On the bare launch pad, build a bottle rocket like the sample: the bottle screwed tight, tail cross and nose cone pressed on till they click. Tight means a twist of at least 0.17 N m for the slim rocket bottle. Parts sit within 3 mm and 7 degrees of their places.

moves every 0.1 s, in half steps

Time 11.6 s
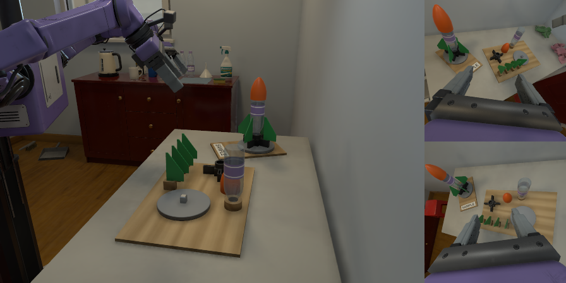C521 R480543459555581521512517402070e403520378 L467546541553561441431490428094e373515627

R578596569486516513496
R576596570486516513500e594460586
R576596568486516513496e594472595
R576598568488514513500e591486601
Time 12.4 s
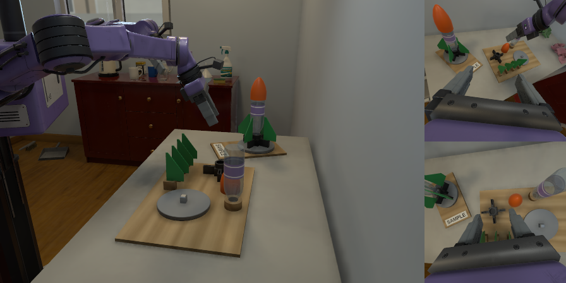C521 R503574479545589501495504400059e431512408 L467546541553561441431490428094e373515627

R543618538493508506497e549540575
R533618528495506503500e540546561
R523616522497506503500e533552550
R515604513e524546536
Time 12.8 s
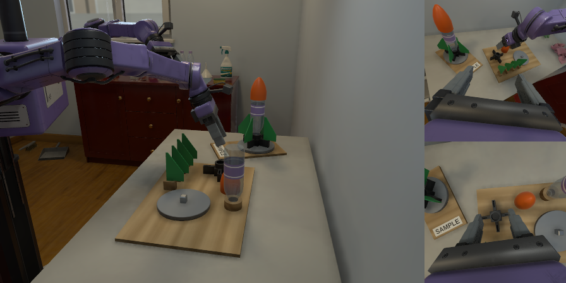C521 R508593484542590497491500400056e438519419 L467546541553561441431490428094e373515627

R508590509e518542525
R503566503
R500546500
R500524500
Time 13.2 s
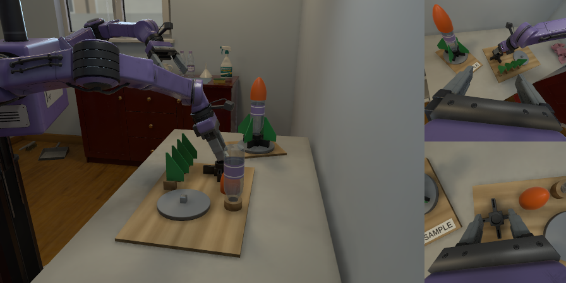C521 R509603485542591496490500400056e440524422 L467546541553561441431490428094e373515627

hold
hold
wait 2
R500504500
R500512502498500500500
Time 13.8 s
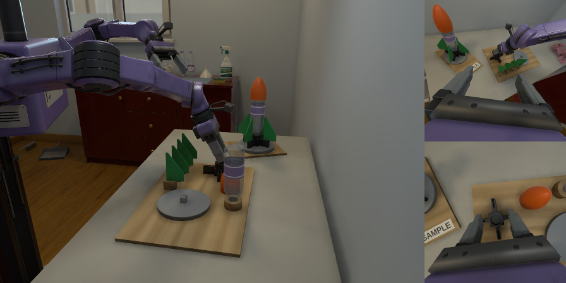C521 R509604485542590496490500400056e440525422 L467546541553561441431490428094e373515627

R500524502
R500532502
R500532502
R500526500
